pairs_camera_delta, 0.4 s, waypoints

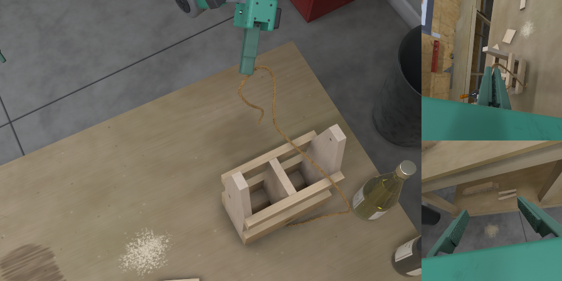R -645 -204 1326, 49 83 27, -84 53 -13, 104. L 63 -116 857, -12 96 24, -17 -26 95, 3. Camera 1188, -3 -39 -92

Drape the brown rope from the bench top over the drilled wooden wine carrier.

R: position x=+0 y=+0 z=+0 rotation rx=+0.0 ry=+0.0 rz=+0.1 | L: position x=+12 y=+5 z=-94 rotation rx=-1.5 ry=+6.2 rz=+1.6 grip=-3
